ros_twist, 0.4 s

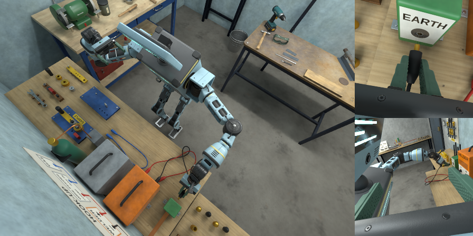R 343 -169 441, 1 100 -7, 100 -1 -7, 110. L 602 579 58, 63 3 -77, 3 -100 -1, 19. Base. Camera 728 520 1174, -39 -23 -89, -64 76 9

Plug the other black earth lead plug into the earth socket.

right_twist: {linear: {x: 0.000, y: 0.000, z: 0.000}, angular: {x: 0.00, y: 0.00, z: 0.00}}
right_gripper: {position: 0.110}
left_twist: {linear: {x: 0.018, y: -0.002, z: -0.002}, angular: {x: 0.00, y: 0.00, z: 0.00}}
left_gripper: {position: 0.000}
cmd_vel: {linear: {x: 0.000, y: 0.000}, angular: {z: 0.000}}
